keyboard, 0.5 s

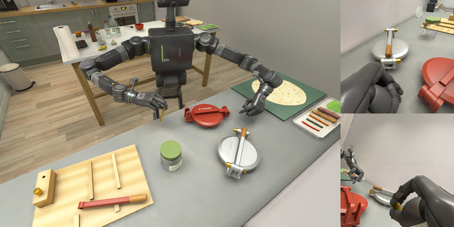R -36 495 583, 75 66 -6, 57 -69 -44, 9, tips 15 34 124, 23 52 125, 6 62 125, -10 43 56, -22 42 51. L 381 582 635, -56 82 11, 19 0 98, 0, tips 21 -44 80, 18 -48 125, 6 -44 74, -10 -40 66, -22 -38 60. Base. Camera 1593, -1 68 73, 100 1 0

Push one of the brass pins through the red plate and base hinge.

R> d91 f9 w62 k10 q13 j11 x9 thumb 0 3 -1 index -1 -2 -1 middle 0 -3 -1
